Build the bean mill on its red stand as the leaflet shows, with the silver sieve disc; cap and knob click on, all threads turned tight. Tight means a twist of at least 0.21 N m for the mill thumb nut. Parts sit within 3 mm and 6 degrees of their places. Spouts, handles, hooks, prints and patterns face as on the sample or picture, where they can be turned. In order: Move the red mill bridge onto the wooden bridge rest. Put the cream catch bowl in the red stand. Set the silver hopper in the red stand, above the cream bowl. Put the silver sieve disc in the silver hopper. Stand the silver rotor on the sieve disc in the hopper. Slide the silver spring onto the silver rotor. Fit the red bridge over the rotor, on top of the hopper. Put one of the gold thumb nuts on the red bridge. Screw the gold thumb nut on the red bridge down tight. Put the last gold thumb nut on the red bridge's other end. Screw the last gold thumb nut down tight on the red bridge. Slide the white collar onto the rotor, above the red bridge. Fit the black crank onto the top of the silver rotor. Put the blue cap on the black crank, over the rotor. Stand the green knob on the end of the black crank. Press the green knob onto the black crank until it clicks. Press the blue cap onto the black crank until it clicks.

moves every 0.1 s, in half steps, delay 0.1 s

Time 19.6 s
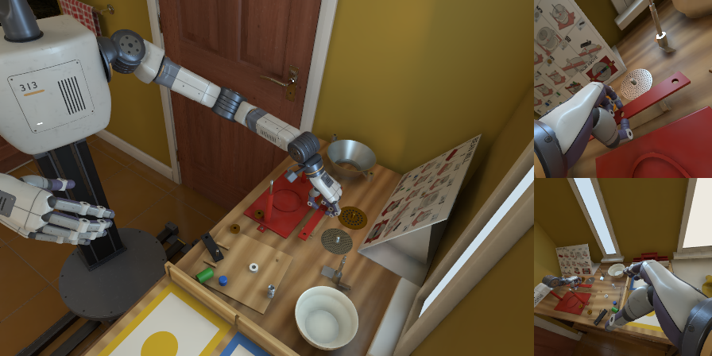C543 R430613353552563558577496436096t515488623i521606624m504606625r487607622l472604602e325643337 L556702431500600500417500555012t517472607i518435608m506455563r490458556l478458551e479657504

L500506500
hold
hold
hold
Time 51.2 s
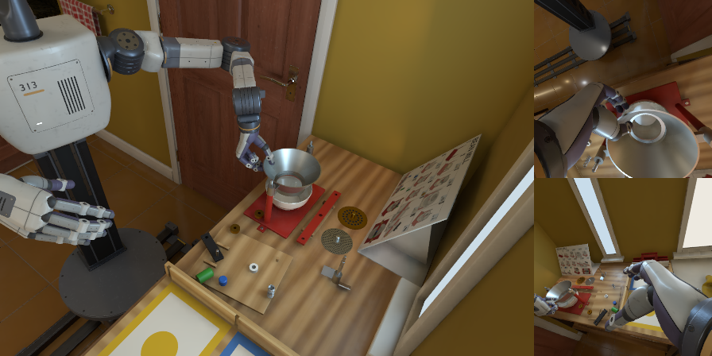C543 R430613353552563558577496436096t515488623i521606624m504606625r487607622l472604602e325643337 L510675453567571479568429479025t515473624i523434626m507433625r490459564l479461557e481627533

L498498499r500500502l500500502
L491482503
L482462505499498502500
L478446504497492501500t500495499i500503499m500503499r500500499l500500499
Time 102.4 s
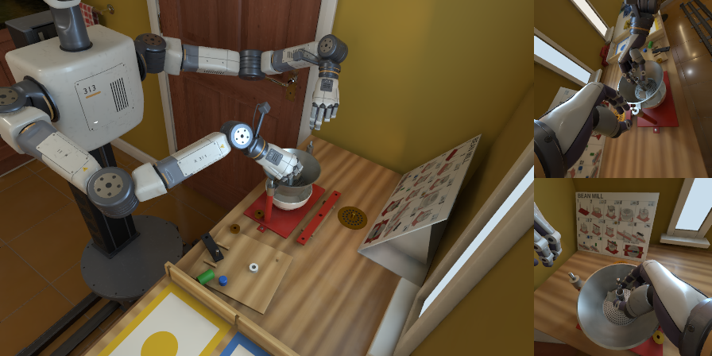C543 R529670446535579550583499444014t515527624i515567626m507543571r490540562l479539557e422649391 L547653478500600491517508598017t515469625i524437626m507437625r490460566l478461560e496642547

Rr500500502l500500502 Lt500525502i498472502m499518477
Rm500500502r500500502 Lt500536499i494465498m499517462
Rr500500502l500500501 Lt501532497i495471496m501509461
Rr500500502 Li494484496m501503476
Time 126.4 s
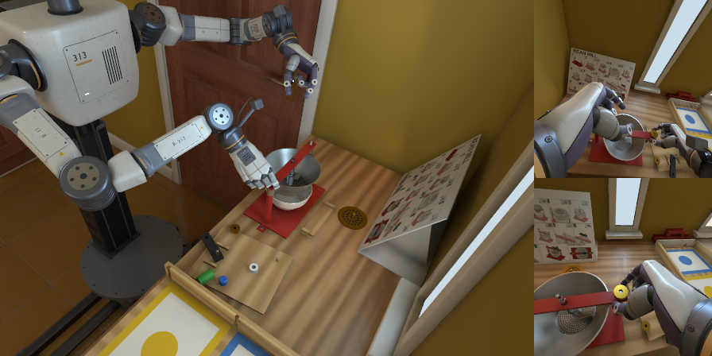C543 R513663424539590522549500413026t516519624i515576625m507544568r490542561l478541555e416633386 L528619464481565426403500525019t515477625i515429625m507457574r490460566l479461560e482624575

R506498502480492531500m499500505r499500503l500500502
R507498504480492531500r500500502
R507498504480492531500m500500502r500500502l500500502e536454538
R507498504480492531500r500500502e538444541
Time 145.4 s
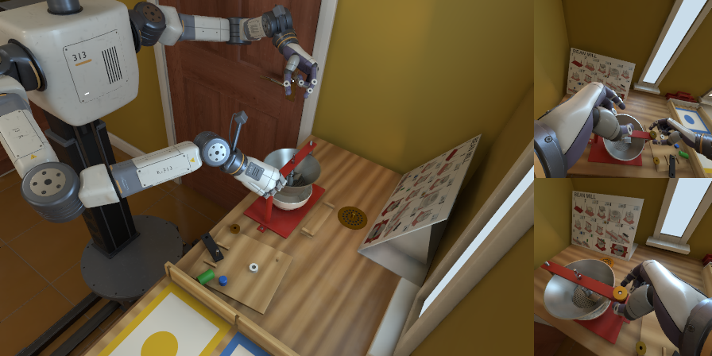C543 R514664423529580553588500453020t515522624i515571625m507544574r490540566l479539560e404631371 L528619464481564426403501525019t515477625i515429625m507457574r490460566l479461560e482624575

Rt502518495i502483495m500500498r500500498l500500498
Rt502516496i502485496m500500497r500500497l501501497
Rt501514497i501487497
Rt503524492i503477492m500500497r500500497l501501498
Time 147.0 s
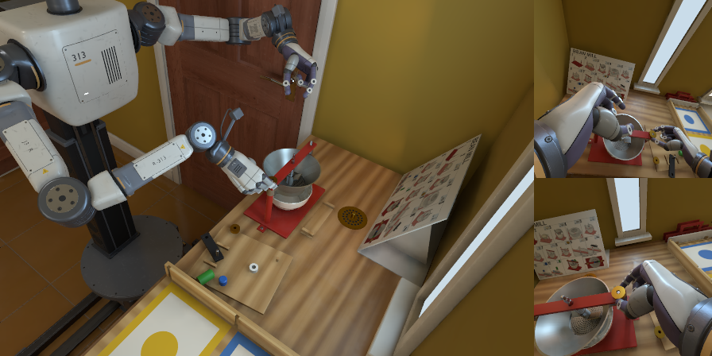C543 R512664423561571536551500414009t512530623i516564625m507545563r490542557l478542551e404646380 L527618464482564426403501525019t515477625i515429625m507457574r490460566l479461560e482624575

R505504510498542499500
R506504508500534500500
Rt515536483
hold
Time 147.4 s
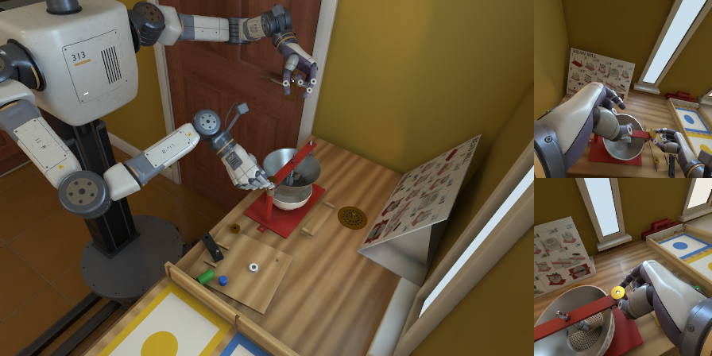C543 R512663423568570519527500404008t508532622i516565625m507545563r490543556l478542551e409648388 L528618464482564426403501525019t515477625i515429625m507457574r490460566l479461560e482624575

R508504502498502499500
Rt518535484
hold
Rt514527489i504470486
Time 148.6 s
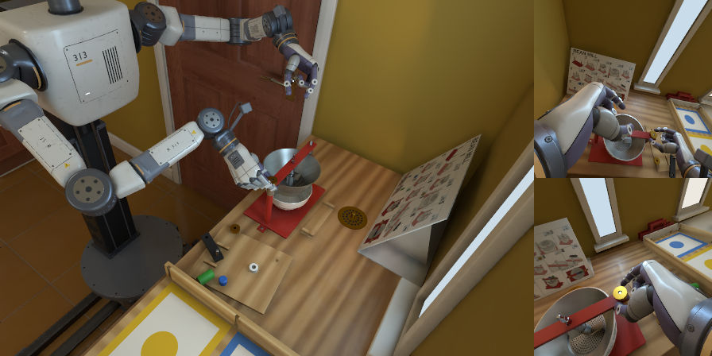C543 R513664424569570517524500403027t513518624i516576626m507544567r490542559l478541554e410648390 L528619464481564426403501525019t515477625i515429625m507457574r490460566l479461560e482624575

R499498502m500500506r500501503l500500502
R497498501r500500502l501498503
Rr500500502
Rl501499503
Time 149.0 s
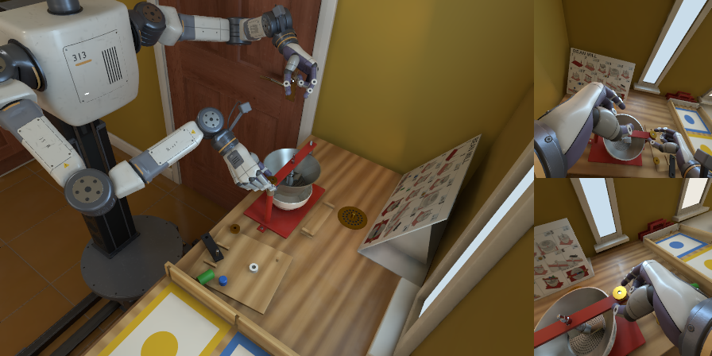C543 R513663424569570517524500403025t515519624i515574625m507544574r490542563l478540557e410648390 L528619464481564426403501525019t515477625i515429625m507457574r490460566l479461560e482624575

Rr500499501
Rr500499501
Rr500499501
R501500498500494500500t501504500i501496500
R501500498500484500500t501517497i502484497m500500498r500500498l500501498e488492477
R501500496500474500500t501507499i501493499m499500500r500501500l500501500
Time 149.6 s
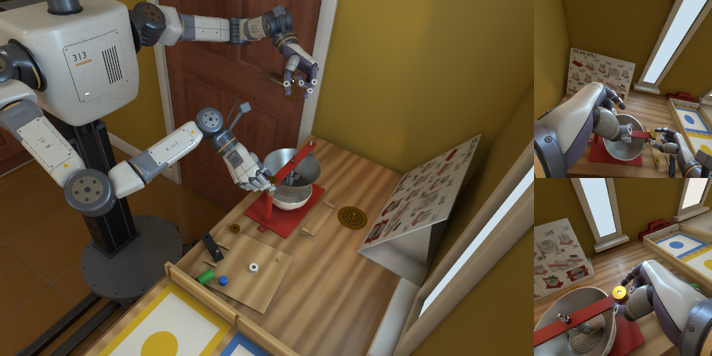C543 R513663424569571518525500403024t515520624i515573625m507544574r490540566l479539560e410648389 L528619464481564426403501525019t515477625i515429625m507457574r490460566l479461560e482624575

R501500496500470500500t499497501i499504501r500500501l500500501
R501500496500468500500t499493501i499506501m500500501
R501500496500466500500t499494501i499505501
R503500497500464500500t500498500
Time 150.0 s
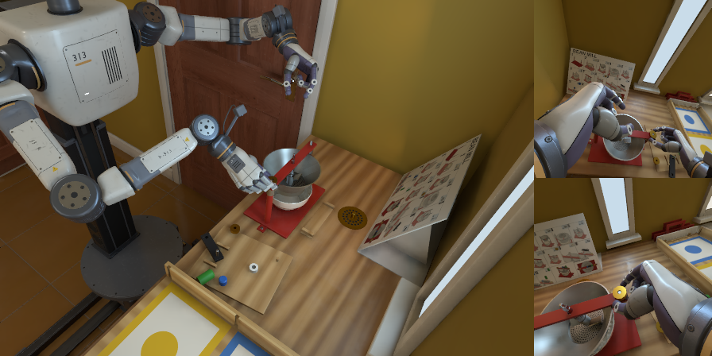C543 R513663423564571530543499410020t515523624i515571625m506544574r490540566l479539560e406647383 L528619464481564426403501525019t515477625i515429625m507457574r490460566l479461560e482624575

R504500495500464500500i499500500e478480464
R504500495500464500500i500499500
R502500494500462500500
R503502497502462501500
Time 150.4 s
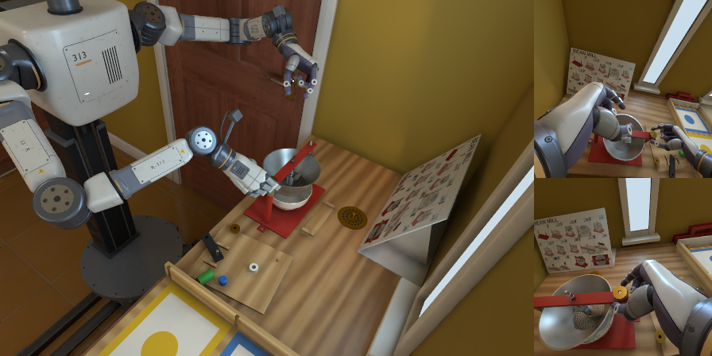C543 R513663423555571545564499423022t515521624i515573626m506544574r490540566l479539560e401643376 L528619464481564426403501525019t515477625i515429625m507457574r490460566l479461560e482624575

R504502495500464500500
R503500497500464500500
R503500497500464500500
R503500497500464500500t500504499i500495499l500500499
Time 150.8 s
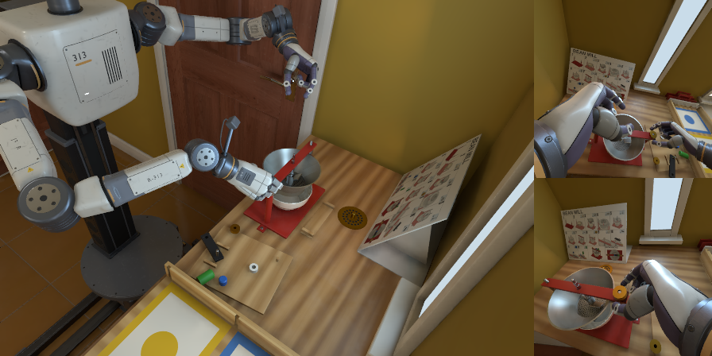C543 R513664423541571557582499443022t515521624i515572626m506544574r490540566l479539560e399639371 L528619464481564426403501525019t515477625i515429625m507457574r490460566l479461560e482624575

R503502497500464500500t501514497i502485496m500500498r500500498l500500498
R503500497500470500500t501506499i501494499m499500500r500500499l500500499e511468493
R503498499t501514497i502485496m500500498r500500498l500500498
Rt500511498i501487497m500500497r500500497l501500497
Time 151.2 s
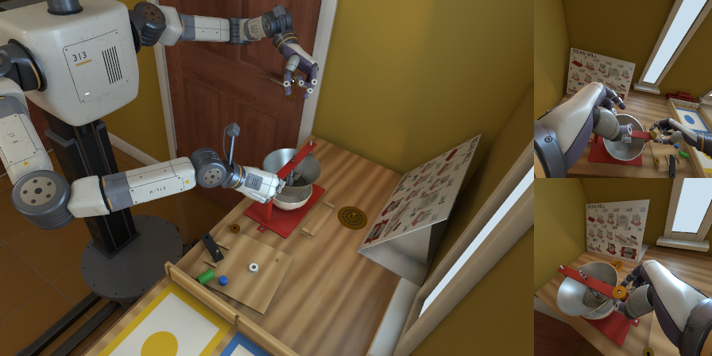C543 R513664423526571566593499463013t516528623i516567624m506544573r490540565l479539559e400632369 L528619464481564426403501525019t515477625i515429625m507457574r490460566l479461560e482624575

Ri501489497
Rt501521493i503479493m500500497r500500497l501501498
Rt504534485i506466484m500500497r500500497l500501498
R497500501500508500500t504537483i507464482m500500497l500500498
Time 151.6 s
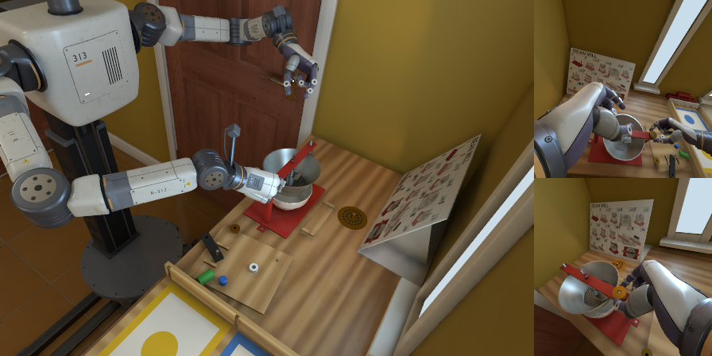C543 R513664423525571566594499465011t515528624i515566625m506544570r490540562l479539556e401631369 L528619464481564426403501525019t515477625i515429625m507457574r490460566l479461560e482625575

R497500503500522500500t504538482i507462481m500500497r500500497l500500498
R494500505500534500500m500500497l500501498
R494500505500540500500m500500497r500501498l500501498
R495500503500542500500i507460479m500501498
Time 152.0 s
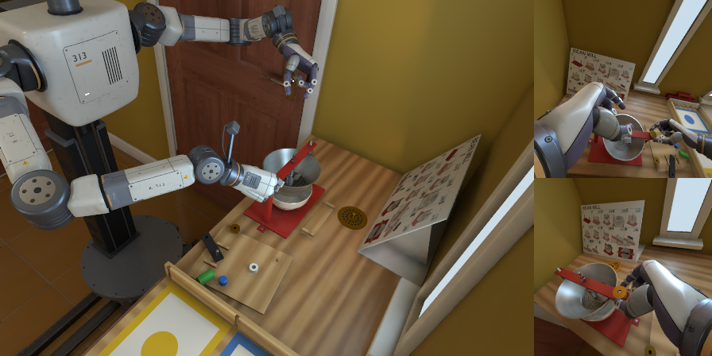C543 R513664423533571562589500454009t513531623i516566625m506544566r490540558l479540553e400633369 L528619464481564426403501525019t515477625i515429625m507457574r490460566l479461560e482625575

R497502501500542500500t508535484m500501498r500501499l500501499e505528518
R497502501500540500500
R497502501500542500500t511533485r499501499l500501499
R497502501500542500500
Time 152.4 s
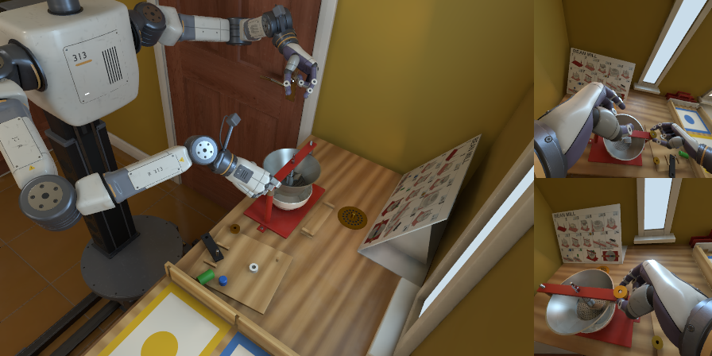C543 R513663424549571551573500431009t509533622i517568626m506545563r491541557l478541552e400639373 L528619464481564426403501525019t515477625i515429625m507457574r490460566l479461560e482624575

R498502499498542499500
R498504499498542499500t515532485r500502499
R497504503499544497500t516533485i506458478
R505502510499542497500t508535483i506464481e536510547
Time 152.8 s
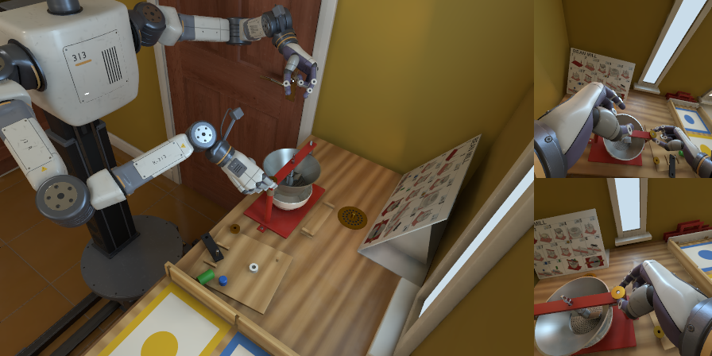C543 R512663422561571536551500414007t511532622i516564625m506545563r490542556l478542551e404644379 L528618464481564426403501525019t515477625i515429625m507457574r490460566l479461560e482625575

R507502513500540500500
R507502511500532500500
R506504508500518500500
Rt514530486i507464480
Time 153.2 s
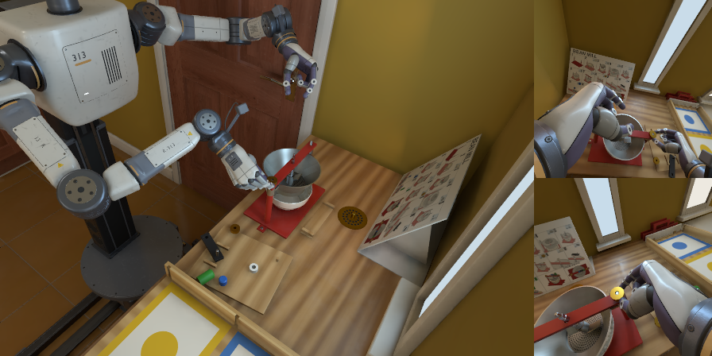C543 R512663423568571518526500403003t505536620i516563625m506545563r490543556l478542551e410646387 L528619464481564426403501525019t515477625i515429625m507457574r490460566l479461560e482624575

Rt511521491i505473486
Rt510513495i504479490m500500501r500500501
Rt510510497i504481492r500499501l500500501
R515502511t509502500i502489495m500500502r500498502
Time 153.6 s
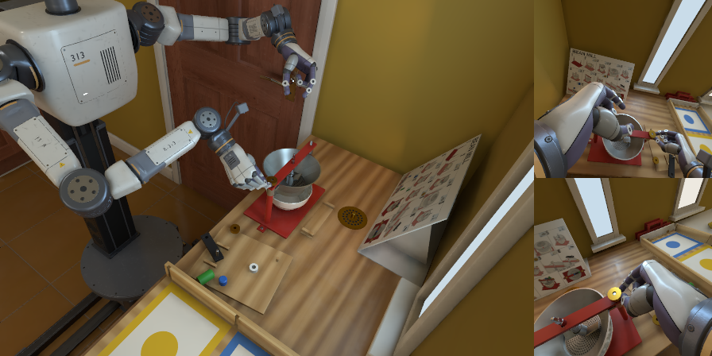C543 R510663422569571516522500402000t507543618i517558623m506545563r490543556l478542551e410646387 L527618464482564426403501525019t515477625i515429625m507457574r490460566l479461560e482624575

R517500512t507488504i497502500m500500506r500499504l501498505
Rt506479505i493515502m500497508r500498507l501497507
Rt508477506i497518503m500499508r500499505l500499504
R514502515t510474506i497515502m500500506r500500502l500500502
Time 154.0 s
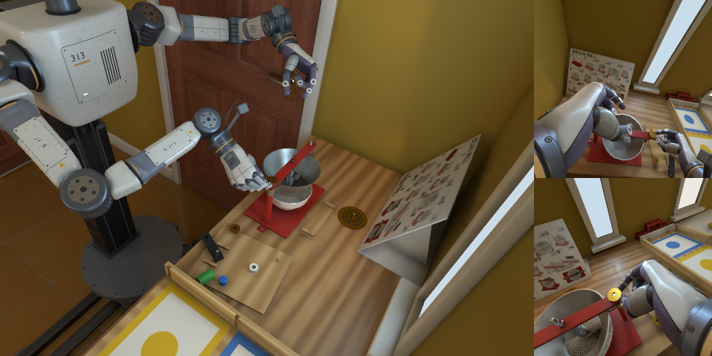C543 R511663422569571516522500402000t507540619i517562624m506544569r490541561l479540556e410646387 L527618464482564426403501525019t515477625i515429625m507457574r490460566l479461560e482624575

Rt513471505i498505500r500500502l500500502
Rt516469505
Rt518467504i500499500r500500502
Rt520466503r500500502
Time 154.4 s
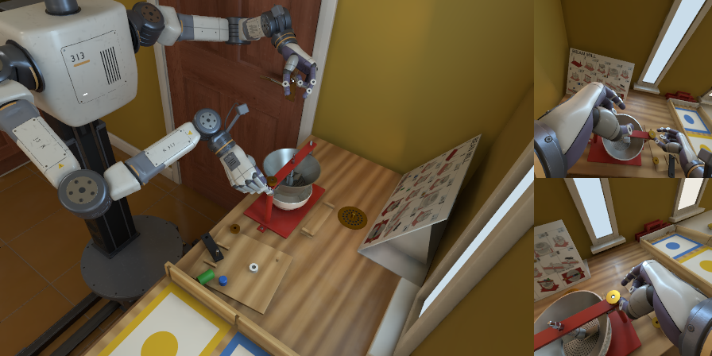C543 R511663420569571515522500402011t507533621i515575625m506543574r490540565l478539559e410646387 L527618463482565426403501525019t515477625i515429625m507457574r490460566l479461560e482624575

R508502521t521466502
R492504493t504495500
R480500483t491513501
R483500495t490516501
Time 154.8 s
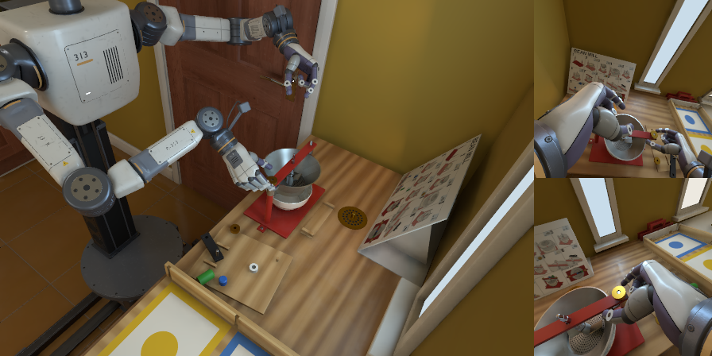C543 R511663422569571517524500403041t525504624i515575626m506543575r490540566l478539559e409647386 L529619465481564425403500525019t515477625i515429625m507457574r490460566l479461560e482624575

R501500511t493512500
R520502517
R524500512
R513500504
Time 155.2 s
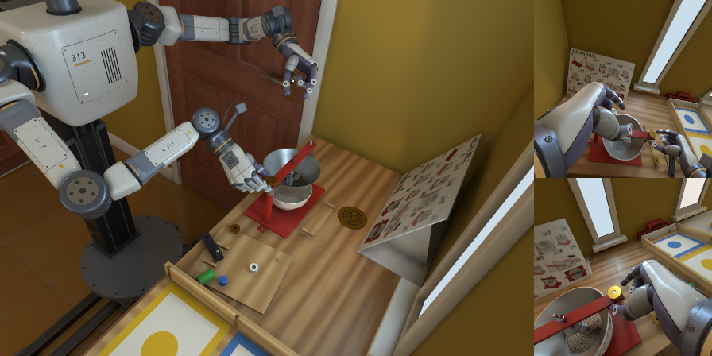C543 R511663423569571517524500403026t516518625i515575626m506543575r490540566l478539559e410647388 L528619464482564426403501525019t515477625i515429625m507457574r490460566l479461560e482624575

hold
hold
hold
hold
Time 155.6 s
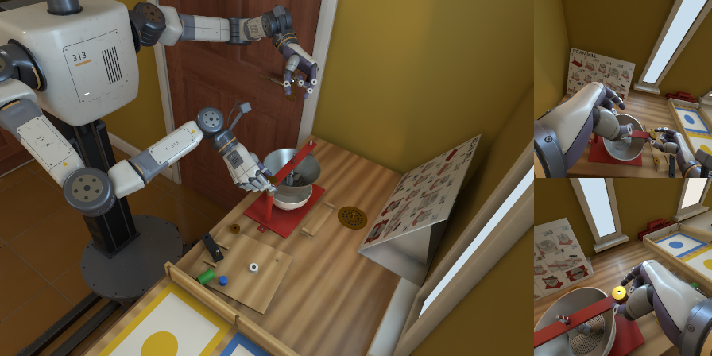C543 R512663423569571517524500403026t515518625i515575626m506543575r490540566l478539559e411647388 L528619464481564426403501525019t515477625i515429625m507457574r490460566l479461560e482624575

hold
R502500501
R502500501e504492499
hold
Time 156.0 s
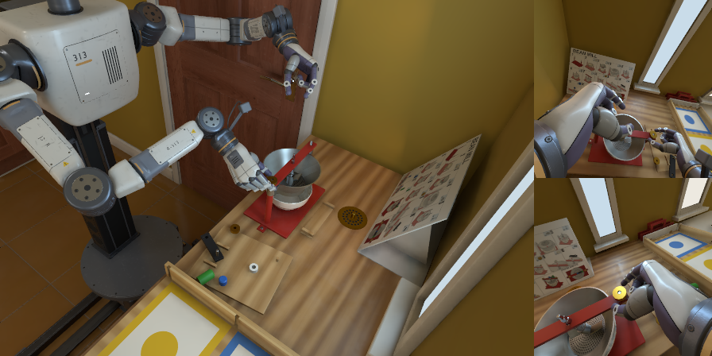C543 R513663424569571517524500403026t515518625i515575626m506543575r490540566l478539559e411647389 L528619464481564426403501525019t515477625i515429625m507457574r490460566l479461560e482624575

hold
hold
R500502500
R500502500500498500500i500499500
R501500498500488500500t500509498i501490498m500500499r500500499l501500500
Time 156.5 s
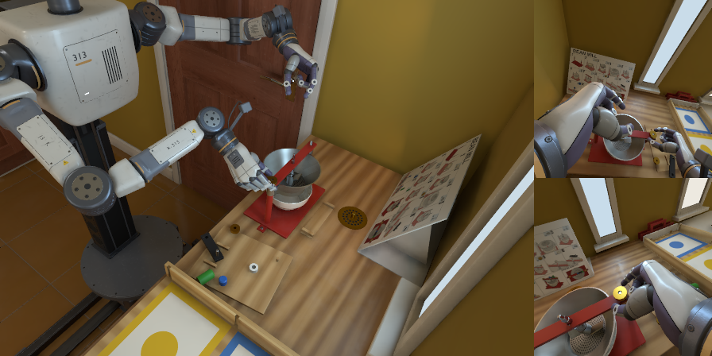C543 R513663424569571517524500403026t515518625i515575626m506543575r490540566l478539559e411646388 L528619464481564426403501525019t515477625i515429625m507457574r490460566l479461560e482624575

R501500498500478500500t500503500i500498500m499500500r500499500
R501500496500472500500t500511498i501489498m500500498r500500499l501500499
R501500496500470500500t500498501i500503501m500500501r499500500l500500501
R502500494504468495500t500497500m500500501r499500500l500500501
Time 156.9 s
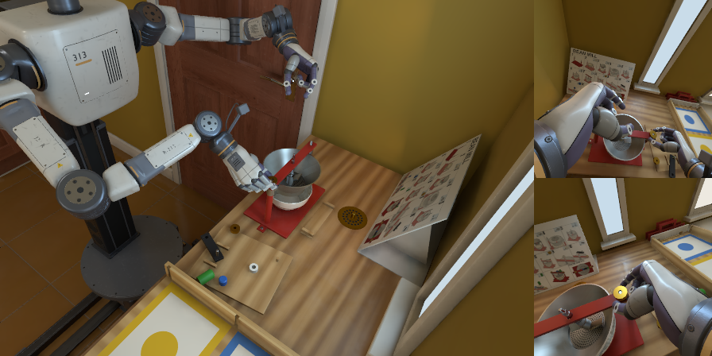C543 R513664424566571525536500407017t515524624i516569625m506543574r490540566l479539559e408645385 L528619464481564426403501525019t515477625i515429625m507457574r490460566l479461560e482624575

R501502496507466490500t499494501i499506501m500500501r500500501e462500461
R500504494510466487500t500497500i500502500
R500504494510466487500t500502500i500498500
R500504494510468487500t501508499i501492499m500500499r500500499l500500499
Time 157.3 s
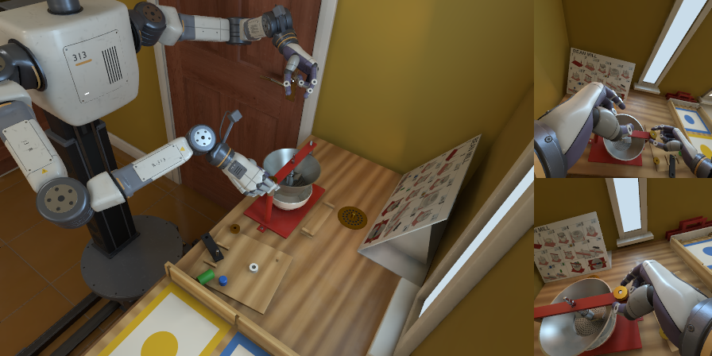C543 R513664424562566542556500417022t515521625i515573626m506543574r490540567l479539560e401645377 L528619464481564426403501525019t515477625i515429625m507457574r490460566l479461560e482624575

R502504494510470487500t500502500i500499500m500501500l500499500
R501502496507480492500i499500500m500501500
R501500498e493492489
Re499494496
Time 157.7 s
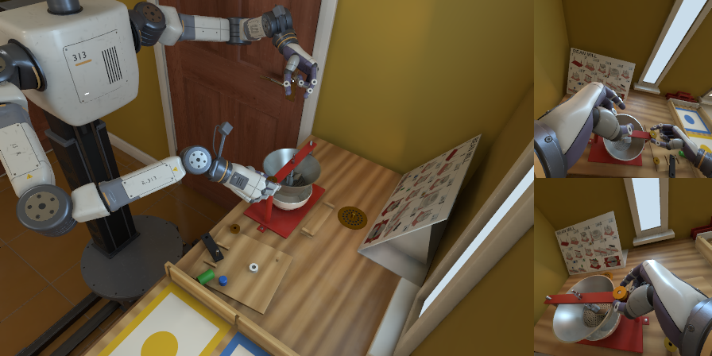C543 R513664423557558558571500430018t515524624i516570625m506544574r490540566l479539560e395645373 L528619464481564426403501525019t515477625i515429625m507457574r490460566l479461560e482624575

Rt500505500i500495500m500499500l500501500
hold
Rt500505500i500494500
Rt500508498i501491498
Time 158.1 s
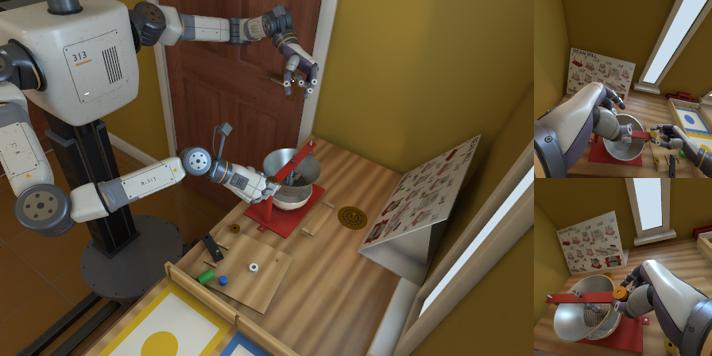C543 R513664423557558558572500430015t515525625i515568626m506543574r490540566l478539560e395645372 L528619464481564426403501525019t515477625i515429625m507457574r490460566l479461560e482624575

Rt502524492i504476491m500500498r500500498l501500498
Rt504538483i507463482m500500497r500500497
R500500500500502500500t505541480i507461479m500500497r500500497l501500497
R497500501500516500500t505542480i508460479m500500497r500500497
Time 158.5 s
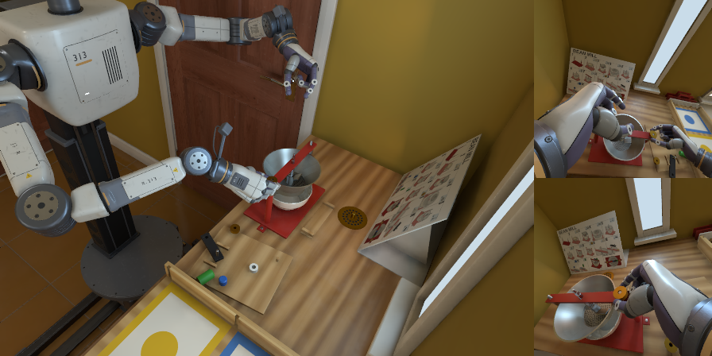C543 R513664423557558559572500430011t515528624i516565625m507543572r490540563l479539558e396645372 L528619464481564426403501525019t515477625i515429625m507457574r490460566l479461560e482624575

R496500501500530500500m500500497r500500497l501500498
R494500500498538499500t504539481m500500497r500500497l501500498
R494500500498542499500t505539481i508460478m500500497r500500497l500500498e517530539
R492500500500542500500
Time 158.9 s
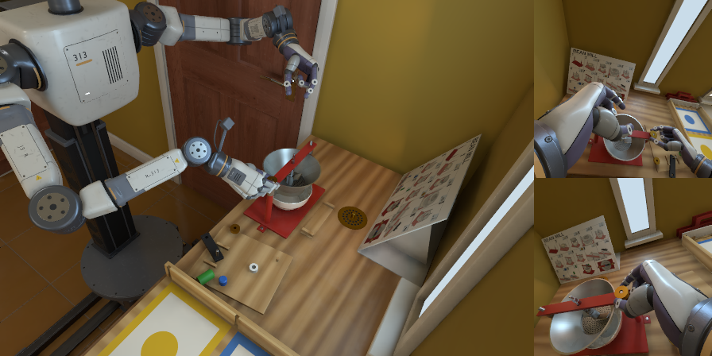C543 R514664424567558546557500418009t515530624i516565625m507543568r490540560l479539555e397650377 L528619464481564426403501525019t515477625i515429625m507457574r490460566l479461560e482624575

R490500499500544500500m500500497r500501497l500500498
R490500499500542500500
R490500499500544500500e531516549
R492502500498546499500t509536483m500501498r500501499l500501499e534512552
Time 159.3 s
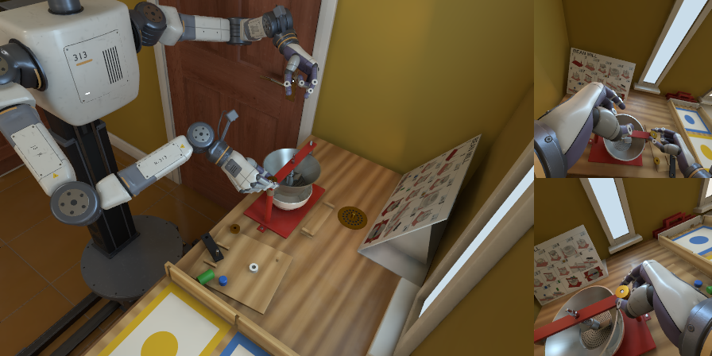C543 R514664424577557528533500406009t512531623i516567626m507543565r490541557l479539553e402655386 L528619464481564426403501525019t515477625i515429625m507457574r490460566l479461560e482624575

R495502503498544499500e535508555
R497502501498528499500t510538481i508458477r499501499l500501499
hold
hold
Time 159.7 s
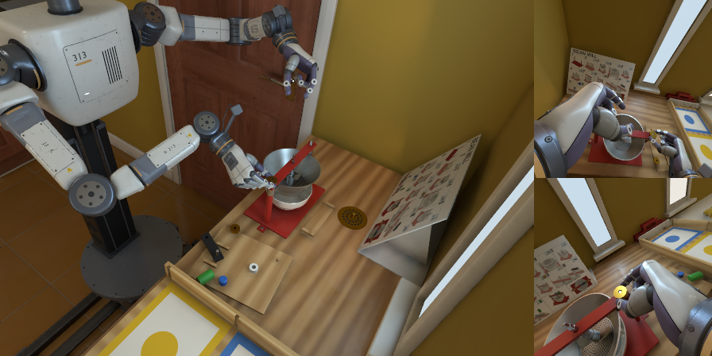C543 R513663424581557510512501401010t511531623i516567626m507544563r490542556l478541552e408656395 L528619464481564426403501525019t515477625i515429625m507457574r490460566l479461560e482624575

Rt512537482i508458478m500501499r500502499l500501499
hold
Rt506520493i503477492r500501500
Rt499500500i501500500m500499501r500499500l500499501
R501502498t500498500i500502500
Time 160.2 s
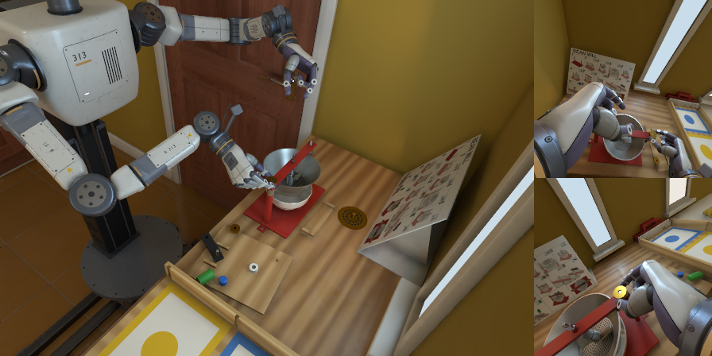C543 R513663424581557510512501401011t511530623i516567626m507545562r490543556l478542551e408656395 L528619464481564426403501525019t515477625i515429625m507457574r490460566l479461560e482624575

Rt500496500i500504500r500499500
Rt501489500i499509500m500499503r500498502l501500502
Rt503489500m500500506r500498506l501500503
Rt503493500i499503499m500499507l501499503
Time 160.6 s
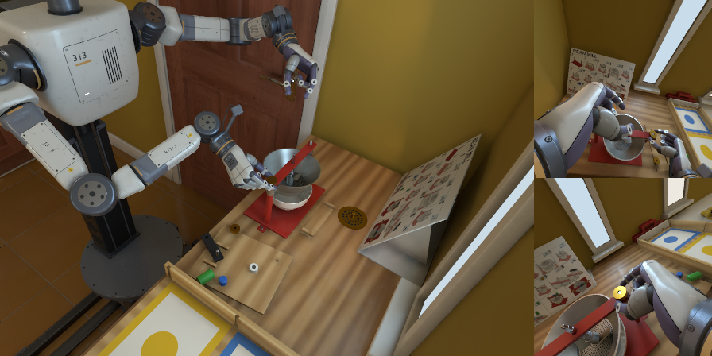C543 R513664424582557508511500401022t512522624i516574626m507544565r490541557l478541553e408656395 L528619464481564426403501525019t515477625i515429625m507457574r490460566l479461560e482624575

Rt503499500i500499499m500500506l501498503
Rt501501501m500500505r500500502l501498503
Ri500499500r500500502l501499503
R498500499r500500502
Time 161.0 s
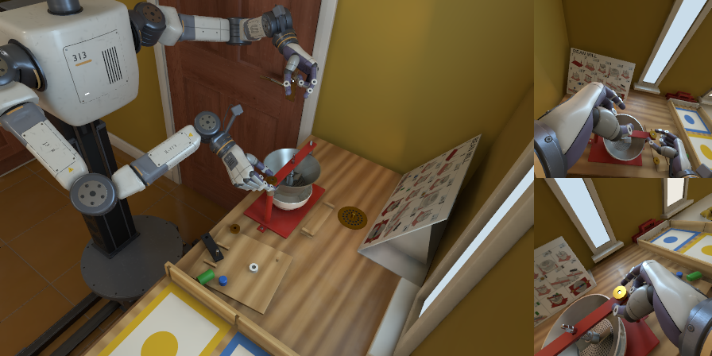C543 R513664424582557508510500401026t515519624i515575625m507543574r490540563l479538558e408656395 L528619464481564426403501525019t515477625i515429625m507457574r490460566l479461560e482624575

Rr500500502
Rr500500502l500500501
hold
Rl500501501
R498496499 L499504497t500503500i500496500
R490478499 L484520483
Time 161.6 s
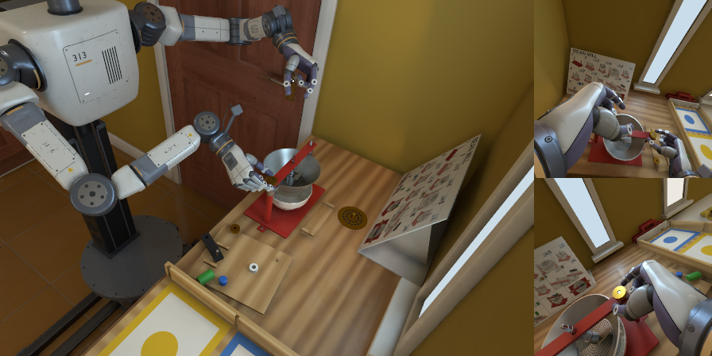C543 R513664424582557508510500401025t515519625i515574625m507543574r490540565l479539559e408656395 L528619464481564426403501525020t515478625i515429625m507457574r490460566l479461560e482624575

R477460493 L468540463
R460450475499492502500 L450560445502498501500
R446452452499482504500e454484425 L440572437504496499500
R434458429499472504500e426480402 L432580437507494498500
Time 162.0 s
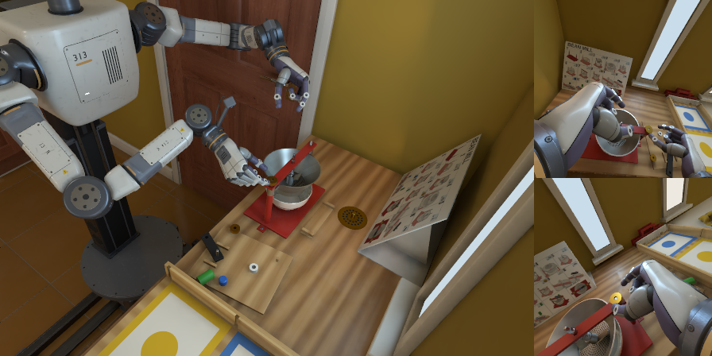C543 R507656421581558511514499401025t515519625i515574625m507543574r490540566l479539559e406655392 L521628457482565426403500524024t515480625i515425625m507457574r490460566l479461560e483628573

R429462419498468506500e405474393 L430584441511492499500
R426468416498466506500e392468397 L432584443513488498500
R427466417498464506500e384458403 L431586445513488498500
R427468417498464506500e377450411 L433588446513488498500
